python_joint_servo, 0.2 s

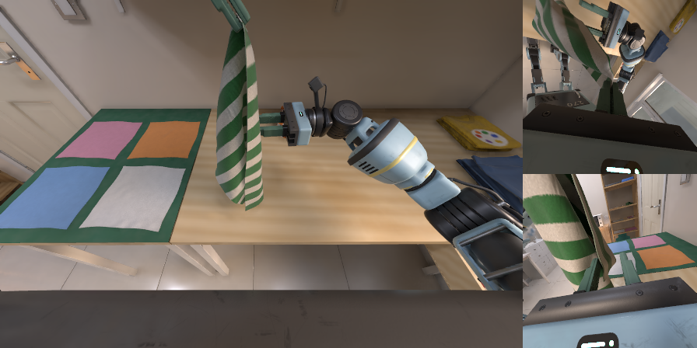R joints 84 30 -55 89 134 -48 -68, 542 14 1049, -5 100 -3, 100 5 1, 36. L joints 141 25 -77 76 134 -89 72, 485 30 1255, -15 -60 -79, 19 -80 57, 3. Torso joints 405. Base. Head 0 52. Camera 190 0 1304, 62 0 -78, 0 -100 0
right.servo_j([1.471, 0.516, -0.959, 1.555, 2.344, -0.845, -1.195])
right.gripper.move(0.036)
left.servo_j([2.455, 0.438, -1.336, 1.324, 2.334, -1.551, 1.263])
left.gripper.move(0.003)
torso.move(0.405)
base.move(0.000, 0.000, 0.000)
head.move(0.000, 0.899)

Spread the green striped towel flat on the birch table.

right.servo_j([1.471, 0.513, -0.961, 1.555, 2.343, -0.842, -1.195])
left.servo_j([2.455, 0.438, -1.336, 1.324, 2.334, -1.551, 1.264])
left.gripper.move(0.000)
